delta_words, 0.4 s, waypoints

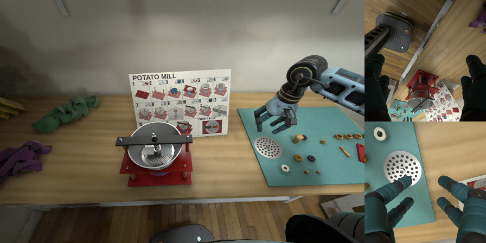R 316 413 334, -1 100 -1, -99 -1 17, 36, tips 19 -26 131, 19 26 131, -19 27 131, -19 -27 131. L -498 249 38, 21 97 12, -51 0 86, 112, tips 19 66 131, 19 -66 131, -19 -66 131, -19 66 131. Base. Camera 1410, 0 76 65, 100 0 0

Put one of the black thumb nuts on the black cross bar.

R right 131 down 38 away 23 cw 31 tipright 1 close 1i500500500m500500500r500500500 L right 0 B500500500
